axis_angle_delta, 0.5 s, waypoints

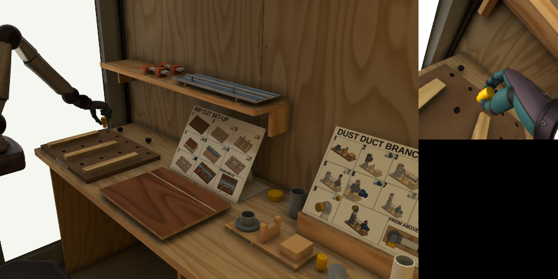R 583 74 137, 29 3 -96, 95 12 29, 24, tips 16 27 124, 24 65 125, 6 65 125, -10 43 56, -22 42 51. Base. Camera -320 -1731 811, 62 70 -37, 75 -66 -1

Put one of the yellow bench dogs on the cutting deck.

position: 7.8 2.9 -6.3; rotation: 0.16 -0.11 0.98 1.5; gripper: 0.9; thumb: 0.1 1.4 -0.4; index: -0.1 -0.5 -0.1; middle: 0.1 -0.8 -0.2; ring: 0.0 0.0 0.0; little: 0.1 -0.2 0.1
base: 0.0 0.0 0.0
